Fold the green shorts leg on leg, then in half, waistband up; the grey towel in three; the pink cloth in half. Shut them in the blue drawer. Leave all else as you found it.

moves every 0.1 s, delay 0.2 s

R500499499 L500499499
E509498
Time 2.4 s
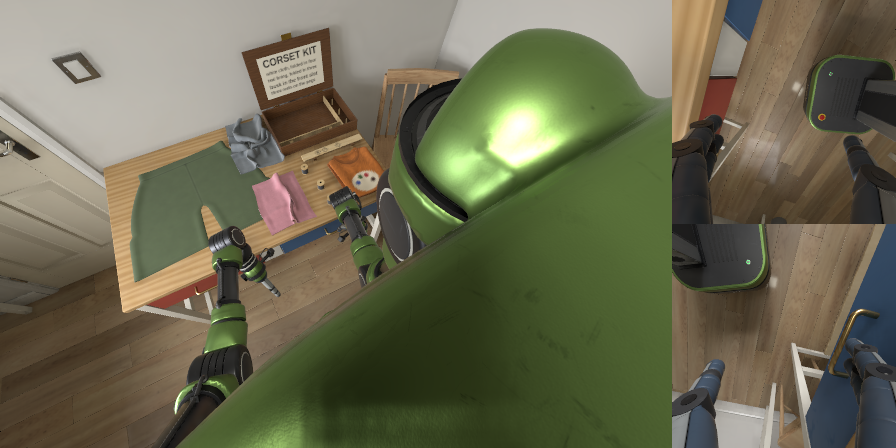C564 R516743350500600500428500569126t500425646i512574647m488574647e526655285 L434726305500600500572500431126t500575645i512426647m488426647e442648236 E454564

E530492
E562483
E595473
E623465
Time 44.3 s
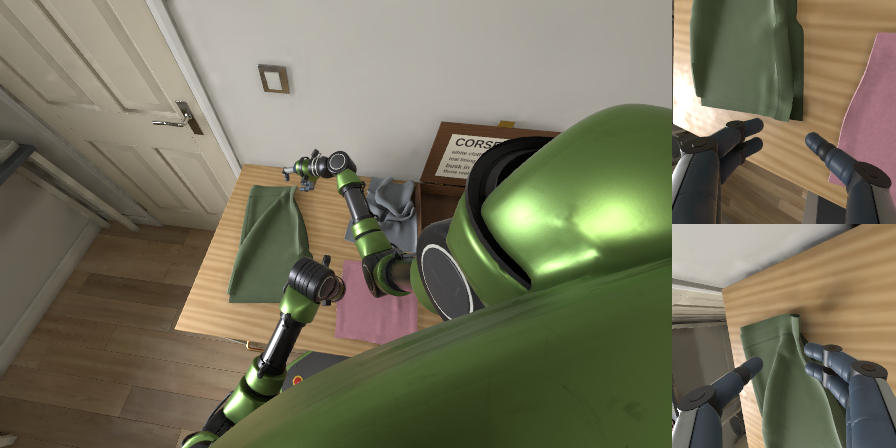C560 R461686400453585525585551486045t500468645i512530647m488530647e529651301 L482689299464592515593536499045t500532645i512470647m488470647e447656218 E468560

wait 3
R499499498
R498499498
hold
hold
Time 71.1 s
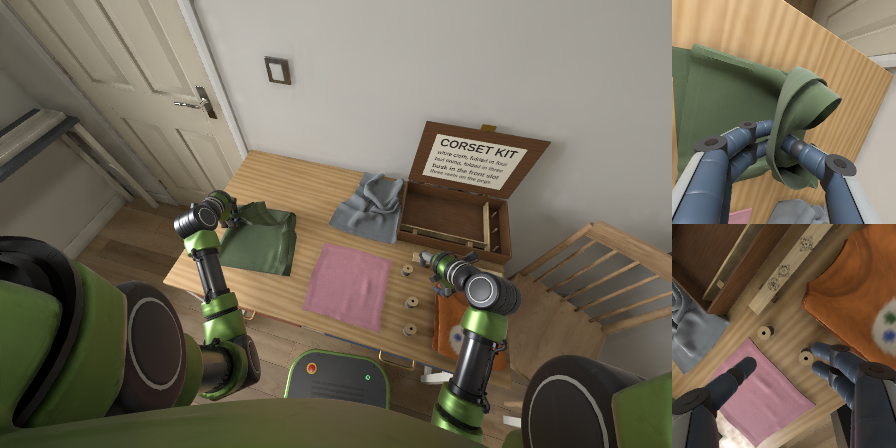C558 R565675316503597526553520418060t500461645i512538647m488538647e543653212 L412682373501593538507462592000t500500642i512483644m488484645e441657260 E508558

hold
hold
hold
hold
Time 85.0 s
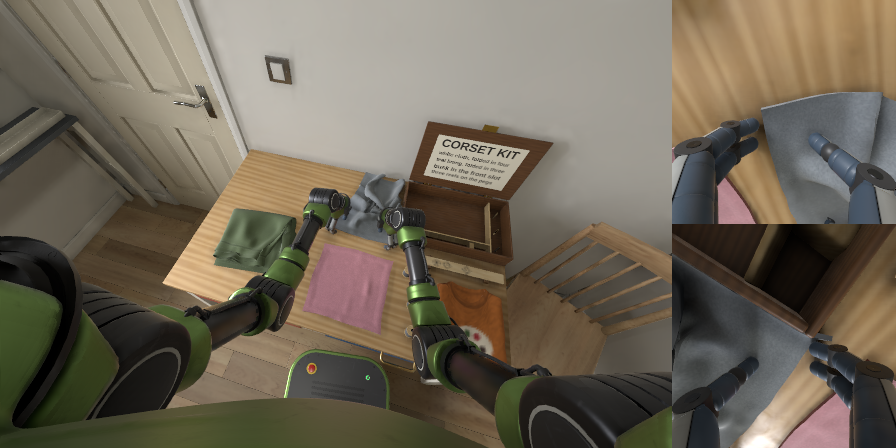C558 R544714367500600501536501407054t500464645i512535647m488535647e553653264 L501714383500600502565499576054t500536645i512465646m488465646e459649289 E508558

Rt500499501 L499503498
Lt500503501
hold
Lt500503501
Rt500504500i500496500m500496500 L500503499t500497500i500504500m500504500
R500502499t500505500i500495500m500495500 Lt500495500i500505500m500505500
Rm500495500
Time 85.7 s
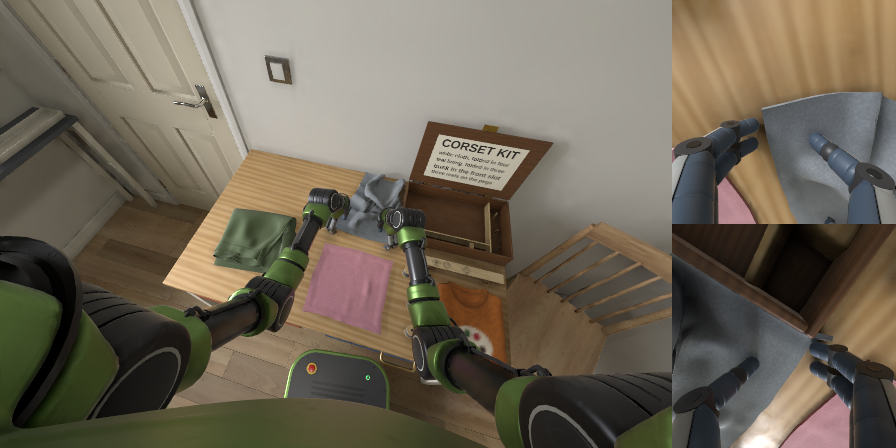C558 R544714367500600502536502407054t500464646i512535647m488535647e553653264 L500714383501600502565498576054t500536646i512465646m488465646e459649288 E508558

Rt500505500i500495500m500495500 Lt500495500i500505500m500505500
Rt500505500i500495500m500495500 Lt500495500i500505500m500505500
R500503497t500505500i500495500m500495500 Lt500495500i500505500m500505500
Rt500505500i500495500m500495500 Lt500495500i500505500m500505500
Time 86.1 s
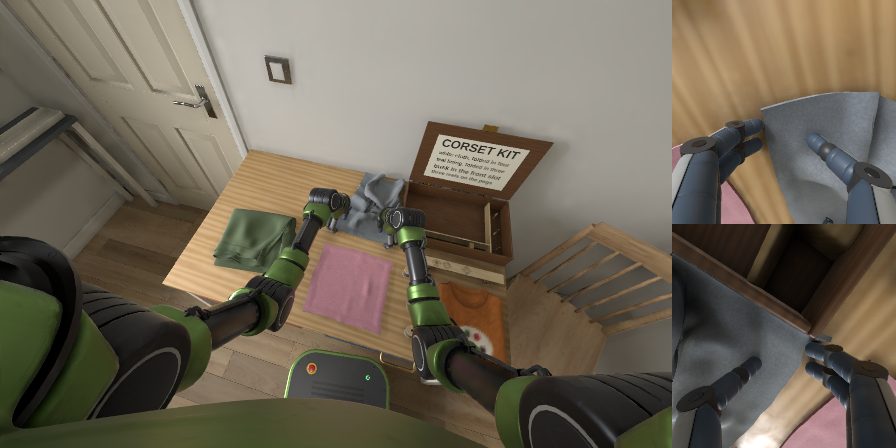C558 R543713367500600502536502407046t500467646i512530647m488530647e553653263 L501714383501600502565498576046t500533645i512470646m488470647e459649288 E508558

Rt500505500i500495500m500495500 Lt500495500i500505500m500505500
Rt500505500i500495500m500495500 Lt500495500i500505500m500505500
Rt500505500i500495500m500495500 Lt500495500i500505500m500505500
Rt500505500i500495500m500495500 Lt500495500i500505500m500505500
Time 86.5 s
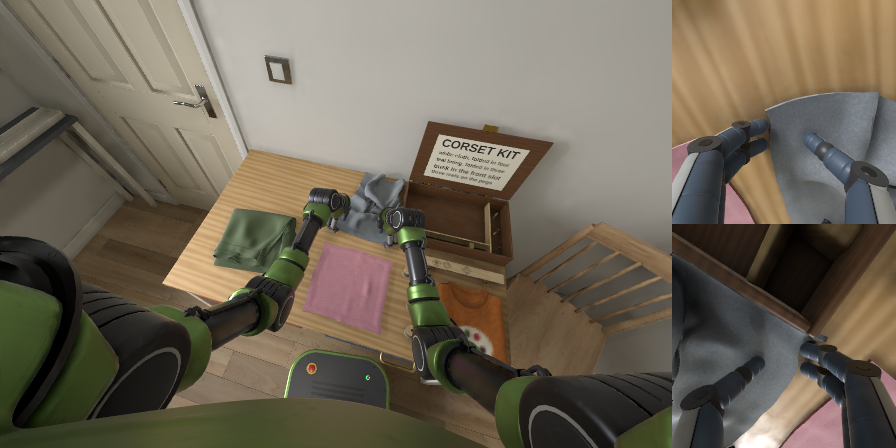C558 R543713367500600502536502407036t500471646i512525647m488524647e553653263 L501714383501600502565498576037t500530646i512476646m488476647e459649288 E508558

Rt500505500i500495500m500495500 Lt500495500i500505500m500505500
Rt500505500i500495500m500495500 Lt500501500i500505500m500505500
Rt500505500i500495500m500495500 Lt500501500i500505500m500505500
Rt500505500i500495500m500494500 Li500505500m500505500
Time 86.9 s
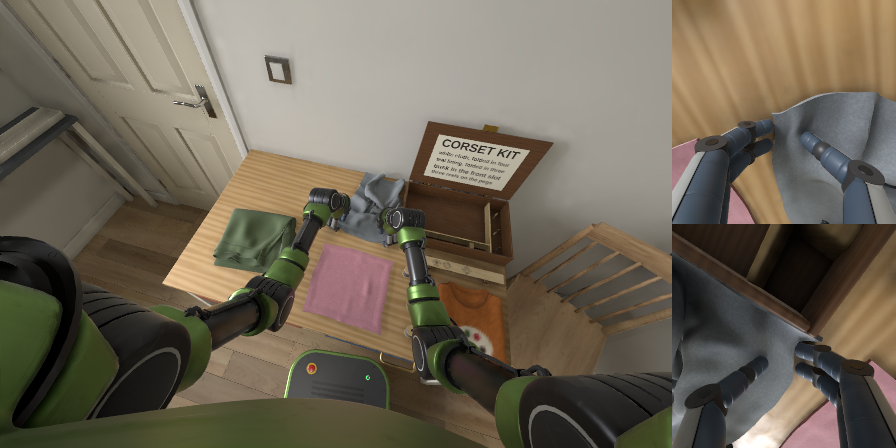C558 R543713367500600502536502407027t500475646i512519647m488518647e553653263 L501714383501600502565498576028t500527646i512482646m488481647e459649288 E508558

R501502498t500505500i500495500m500494500 Li500505500m500505500
R501503498t500505500i500495500m500494500 Li500505500m500505500
Rt500505500i500494500m500494500 Li500505500m500505500
Rt500503500i500494500m500494500 Li500505500m500506500
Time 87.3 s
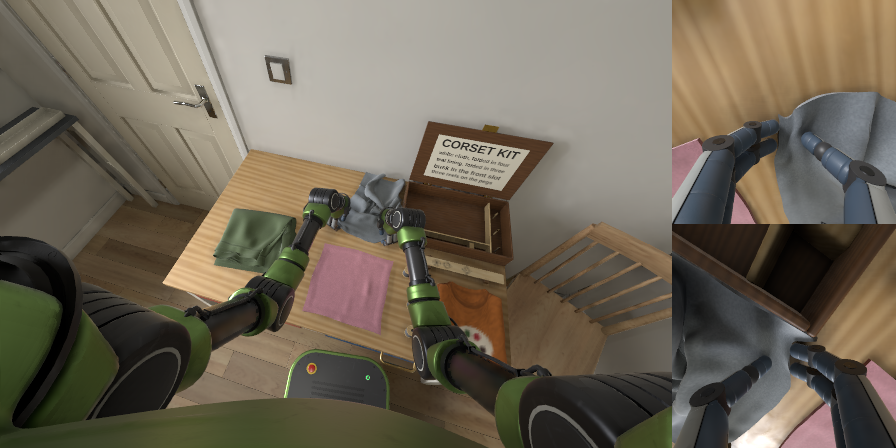C558 R543713367500600502536502407018t500479646i512514647m488512647e553653264 L501714383501600502565498576024t500528645i512487647m488486647e459649288 E508558

Rt500500499i500494500m500494500 Li500505500m500506500
Ri500494499m500493499 Li500505500m500506500
Ri500493499m500493499 Li500505500m500506499
R500502498t500499500i500494499m500494499 Li500505500m500506499
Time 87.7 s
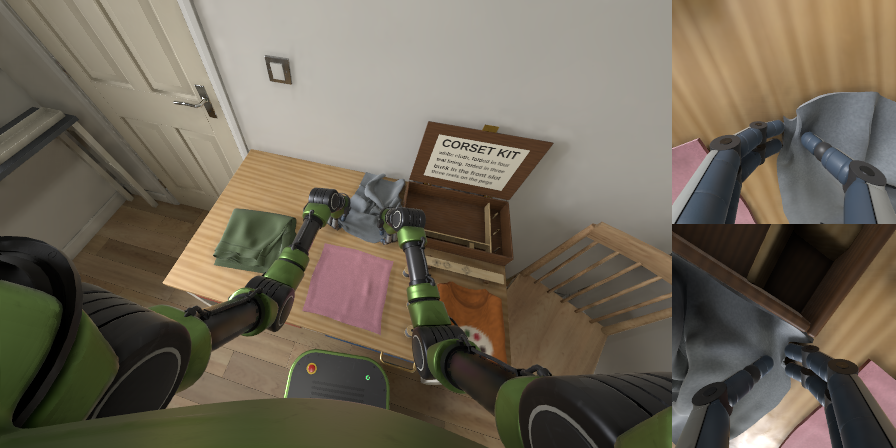C558 R544713367500600502536502407012t500479645i512509647m488507648e553653264 L501714383501600502565498576019t500528645i512492647m488492647e459649288 E508558

Ri500494500 Li500506499m500506499
Rt500503500i500497499m500495498 Lt500491498i500507497m500507497
R500503499t500513496i500490495m500488494 Lt500481494i500513493m500513493
Rt500522491i500484491m500482490 Lt500473490i500517490m500517490
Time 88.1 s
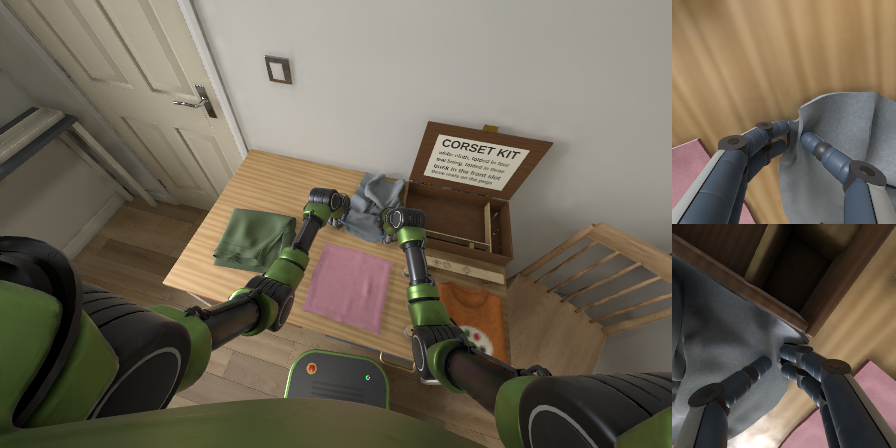C558 R544713367500600501536501407008t500478645i512503647m488503647e553653264 L501714383501600502565498576013t500528645i512498647m488498647e459649288 E508558

Rt500524489i500483490m500481489 Lm500515492
L499502498
Ri500486492 Li500513493
Rt500514494m500487493 L499503498
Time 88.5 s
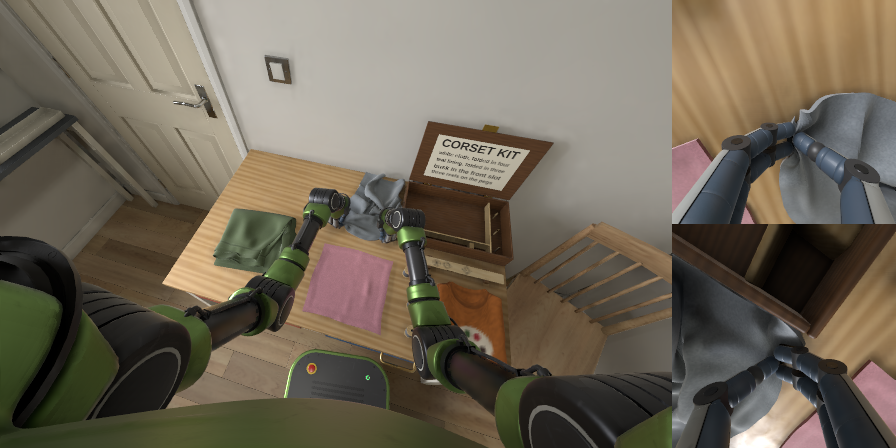C558 R543714367500600501536501407000t500486642i512498644m488497644e553653263 L501714383500600501565499576000t500519643i512503644m488503644e459649288 E508558

R500501499
Lt500481492i500514492
R500502499i500488494 Lm500514492
hold
R500503499i500488493
Ri500488493
R500502499
Rt500514493
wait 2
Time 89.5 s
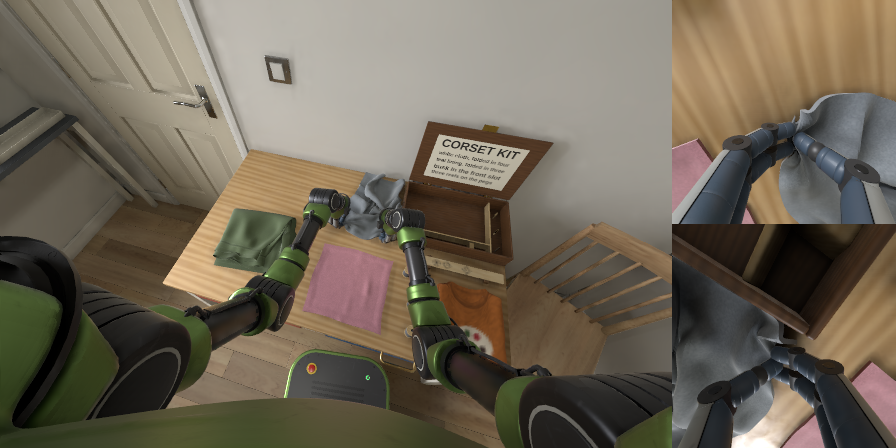C558 R544714367500600501536501407000t500490641i512495643m488494643e553653264 L501714383500600502565499576000t500519643i512504644m488504644e459648289 E508558

L499504498
R500503499 L499503498
hold
R500502499
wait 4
R500503499
hold
R500502499
L499504498
hold
L499503498
hold
hold
hold
R500500499 L499501498
R499497499 L499498498
R499493499 L498494499
R499489499 L498489499
R498485499 L498485499
R498484499 L498484499
R498484500 L498484499
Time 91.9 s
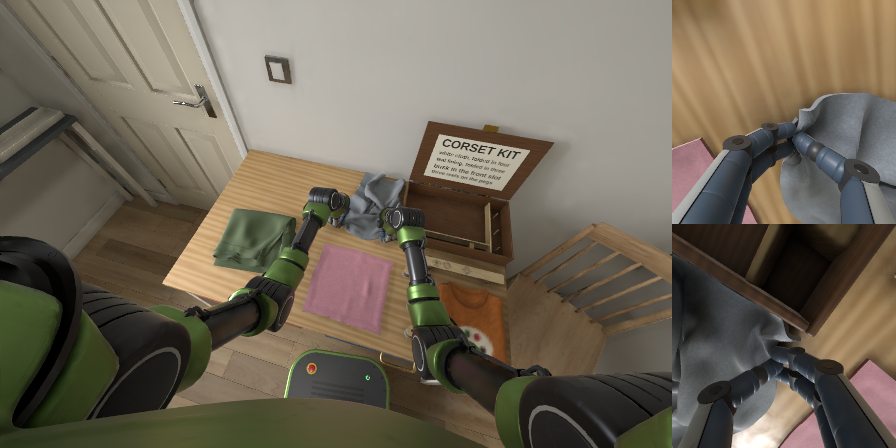C558 R543713366500600501536501407000t500491641i512495643m488494644e553653263 L500713382500600501565499576000t500519643i512504644m488504644e458649288 E508558

R499485500 L498485500
R499485500 L499485500
R499485500 L499485500
R498487500 L499487500
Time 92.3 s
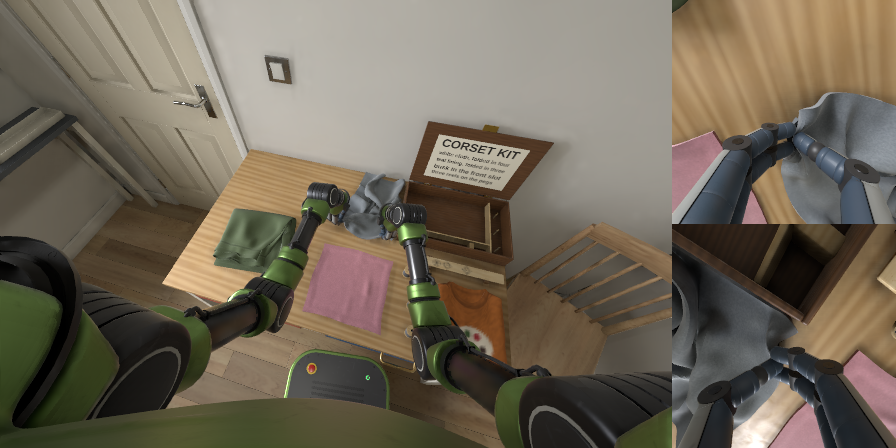C558 R543708367500600501536501407000t500491641i512495643m488494644e553653263 L500707383500600501565499576000t500519643i512504644m488504644e458649287 E508558

R499490499 L499490499
R499494499 L499494499
hold
hold
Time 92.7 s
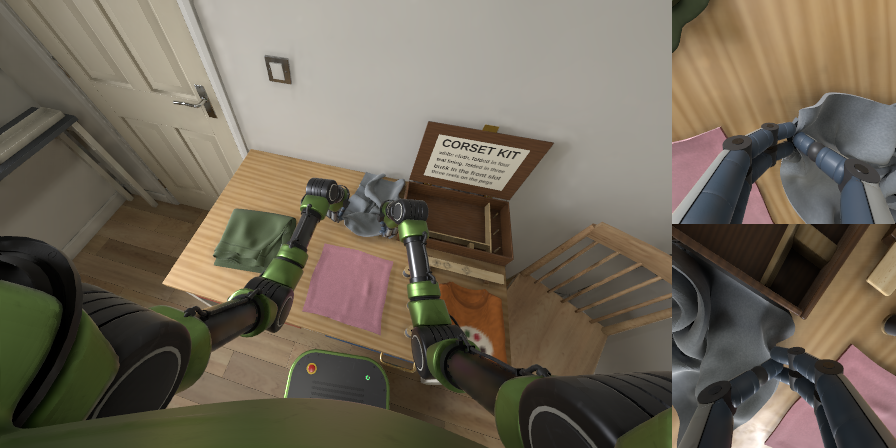C558 R542703367500600501536501407000t500491641i512495643m488494644e553653263 L499703383500600501565499576000t500519643i512504644m488504644e458649287 E508558

L500499499
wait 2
R499493500501500500500 L499493500501501500500
R498486501502500499500 L498486501502501499500
R497477503504500499500 L497477502504501499500
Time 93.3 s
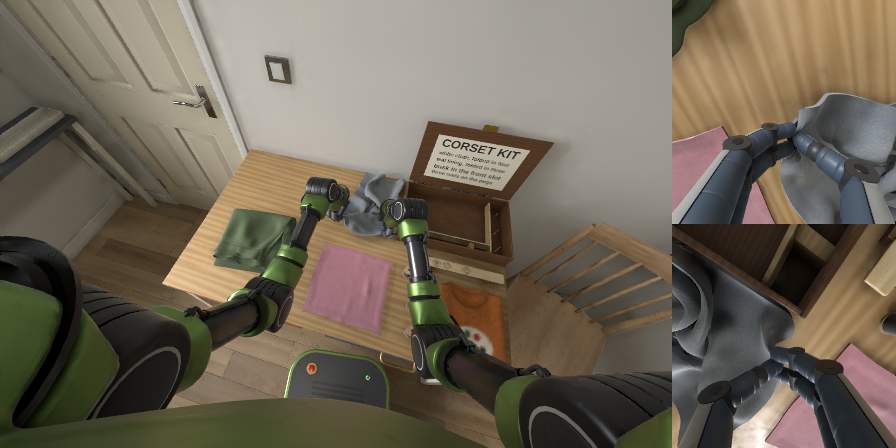C558 R542703367500600501536501407000t500491641i512495643m488494644e553653264 L499703383500600501565499576000t500519643i512504644m488504644e458649287 E508558

R497471504506500498500 L496471503506500498500
R497466505507500498500 L496466504507500498500
R497465506507500498500 L496465504507500498500
R497465506507500498500t500494504i500505503m500506503 L496465505507501498500t500486495i500512494
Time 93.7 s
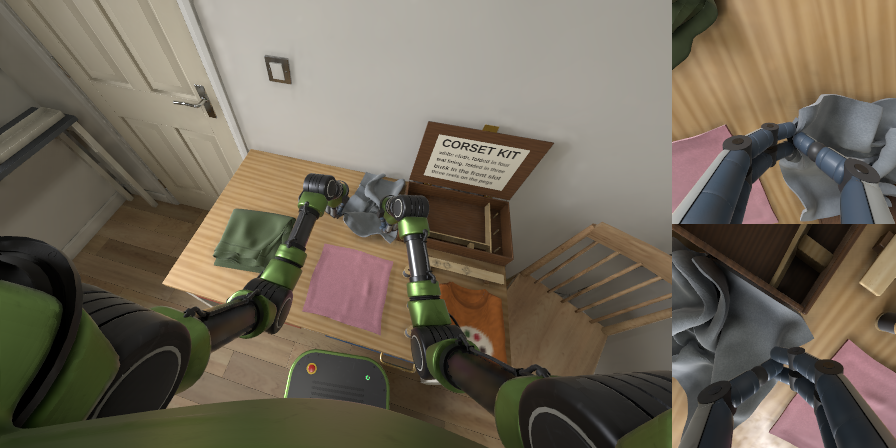C558 R542697368501600505536504407000t500491641i512495643m488494644e552653263 L499696384501600505566496575000t500519643i512504644m488504644e457649286 E508558

R498475504t500495504i500509503m500510503 L497475503i500511494
Rt500497504i500509503 Lt500505505i500493505m500492505
Rt500500502 Lt500504504i500489504m500488505
Rt500503501 Lt500502503
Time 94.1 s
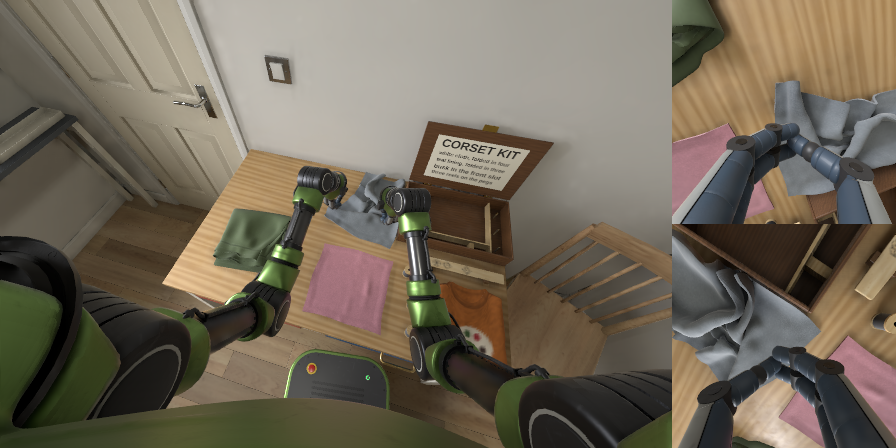C558 R541685371503599512536510407000t500488643i512498645m488498645e552653263 L497685386504599513566488574000t500512641i512507643m488508642e456650285 E508558

Rt500504500 Lt500498501i500493501
Rt500505500 Lt500496500
Rt500499500i500507500m500507500 Lt500498500i500491500m500491500
Rt500490500i500515500m500515500 L499499499500502500500t500508500i500483500m500484500
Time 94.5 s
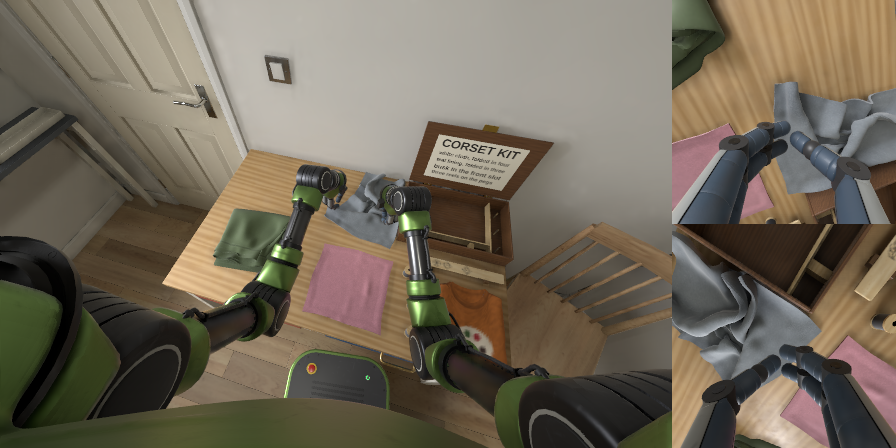C558 R541684371503599513536511407000t500488645i512504647m488504646e552653263 L497684386504599513566488574000t500515645i512498647m488498647e456650285 E508558

R501500499t500481500i500523500m500519500 L499500500500505501500t500517500i500477500m500478500
R502500498499500500500t500475500i500521500m500525500 L498500501500508502500t500524500i500474500m500474500
R503501498t500474500i500527500m500528500 L498501503500511502500t500525500i500475500m500475500
R503501498498500500500i500520500 L497502503500513502500i500481500m500481500
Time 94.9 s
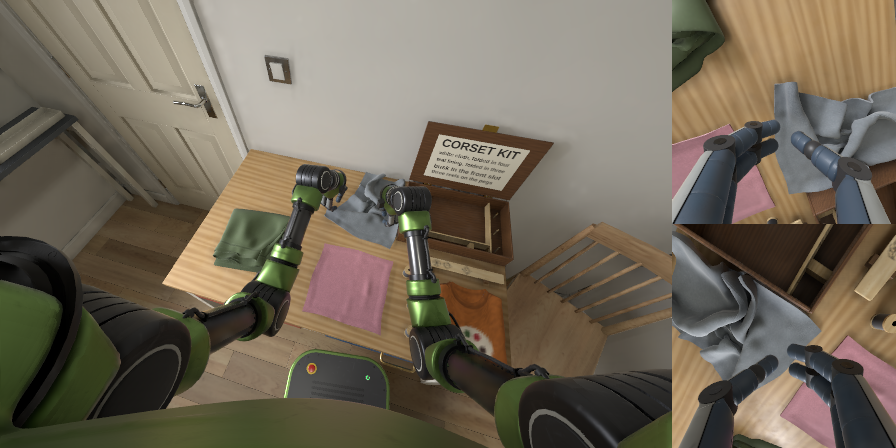C558 R541684371503599513536511407017t500482646i512516647m488515646e552653263 L497684386504599513568488572019t500519645i512484647m488484647e456650286 E508558

R503502497 L497503503499514502500
R503503497498500500500 L497503503499514502500
R503505497 L497504503499514502500t500501500
R503505497498500500500 L498504503499514502500
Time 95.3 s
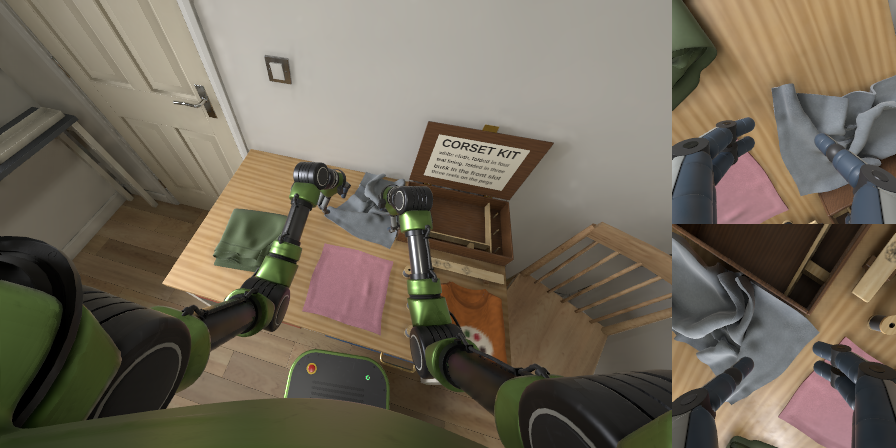C558 R542685370503599511536509407067t500457646i512541647m488541647e552653264 L496685387503599512578490562067t500543645i512459647m488459647e456649288 E508558

R503506497 L498506503499514502500
R503506497498500501500 L498506503499514502500
R503507497 L497507504499514502500
R503507496498500501500 L498507504499514501500
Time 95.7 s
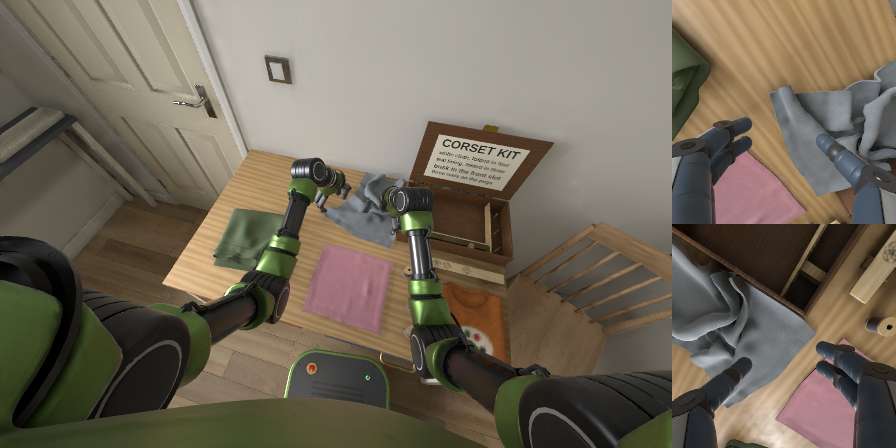C558 R543687369503600509536507407069t500456646i512543647m488543646e552653264 L496687388502599510587493549070t500544645i512457647m488458647e456647292 E508558

R502508496 L498508504499514501500
R502509496 L498508504499514501500
R502509496499500501500 L498509503498514501500
R502509496498500501500 L498509503498514501500
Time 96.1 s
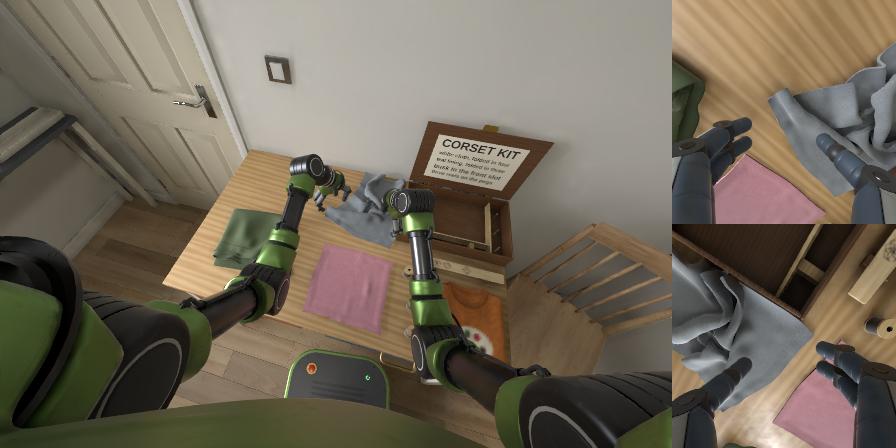C558 R544690368502600507536506407069t500456646i512543647m488543646e553653263 L495690390502600509594495534070t500544645i512457647m488458647e456645296 E508558

R502510495498500501500 L498509504498514501500
R501510495498500501500 L499510504498514500500
R501511495 L499511504498513500500
R501512494499500501500 L499512504497513500500
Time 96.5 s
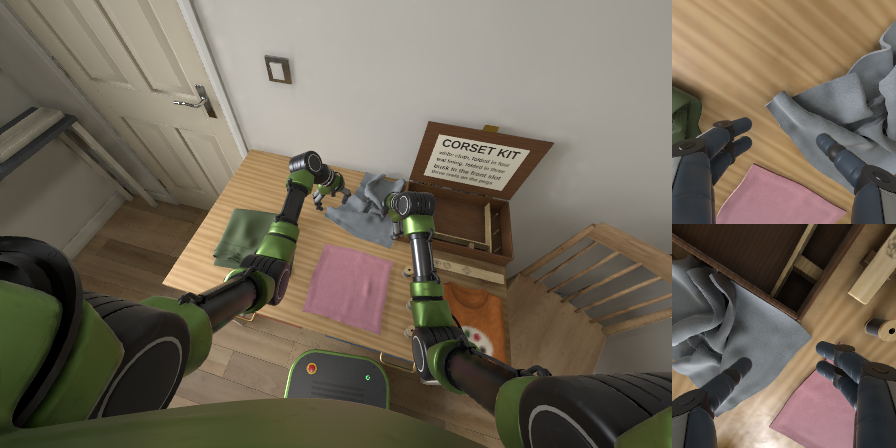C558 R545693367501600505536504407070t500456646i512543647m488543646e553653263 L494693391502600506598497518070t500544645i512457647m488458647e456642300 E508558

R501513494499500501500 L499512504497512500500
R501514494499500501500 L499513504497511500500
R501514496499500501500 L499514503497509500500
R501515497 L499514502498507500500
